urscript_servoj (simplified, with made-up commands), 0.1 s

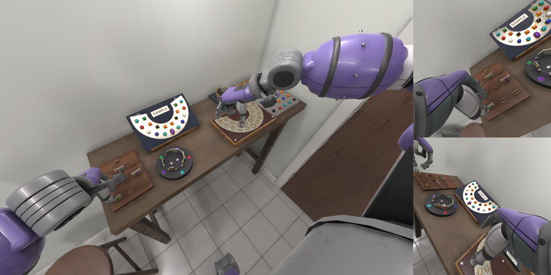R joints 95 92 -85 124 76 -41 10, 420 -319 126, 0 0 -100, 90 44 0, 48, tips 15 5 127, 20 93 127, 5 44 97, -10 40 66. L joints 73 42 -71 130 27 -95 80, 421 97 65, -8 -1 -100, -99 -9 8, 15, tips 15 -32 124, 23 -62 125, 6 -62 125, -10 -40 66. Torso joints 432. Base. Head -34 52. Camera 149 -42 507, 51 -34 -79, -56 -83 0
right: servoj([1.6650, 1.6041, -1.4826, 2.1600, 1.3194, -0.7074, 0.1808])
right: rq_move(127)
right: set_thumb([0.015, 0.005, 0.127])
right: set_index([0.020, 0.093, 0.127])
right: set_middle([0.005, 0.044, 0.097])
right: set_ring([-0.010, 0.040, 0.066])
left: servoj([1.2817, 0.7350, -1.2436, 2.2614, 0.4688, -1.6667, 1.3958])
left: rq_move(216)
left: set_thumb([0.015, -0.032, 0.124])
left: set_index([0.023, -0.062, 0.125])
left: set_middle([0.006, -0.062, 0.125])
left: set_ring([-0.010, -0.040, 0.066])
set_torso([0.432])
set_base([0.000, 0.000, 0.0000])
set_head([-0.5899, 0.9033])

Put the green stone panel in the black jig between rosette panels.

right: rq_move(68)
right: set_thumb([0.015, -0.012, 0.123])
right: set_index([0.016, 0.106, 0.124])
right: set_middle([0.006, 0.043, 0.078])
left: rq_move(215)
left: set_index([0.024, -0.062, 0.125])
